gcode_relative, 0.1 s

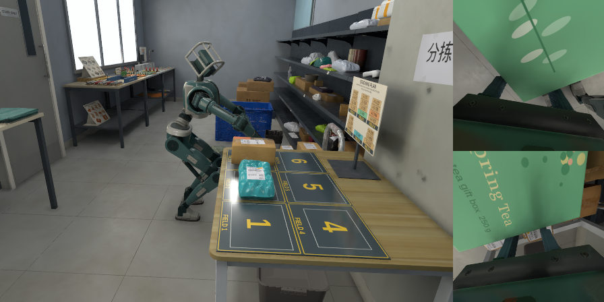R 534 -209 438, 18 -5 -98, 98 1 18, 43. L 441 59 425, -3 4 -100, -68 -73 -1, 77. Base. Camera 291 -2150 1307, -3 94 -34, 100 4 3

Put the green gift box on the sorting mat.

T1 G91 G1 X-0.1 Y-0.1 Z19.3 A0.0 B0.0 C0.0 S43.8
T2 G91 G1 X0.1 Y0.0 Z19.4 A0.0 B0.0 C0.0 S70.9
